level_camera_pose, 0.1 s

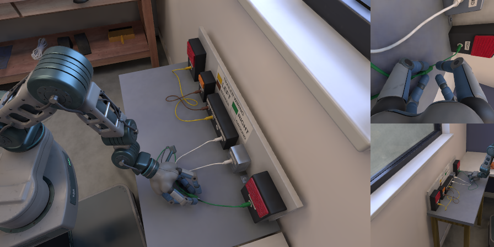R 25 728 186, 76 56 -32, 9 -58 -81, 29, tips 0 -24 157, 24 0 157, 0 24 157, -24 0 157. Base. Camera 1556, 0 84 54, 100 0 0
R506682296576556468509442419029t500500500i500500500m500500500r500500500 B500500500

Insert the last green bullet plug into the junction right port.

R506682296576556468509442419030t500499500r499500501
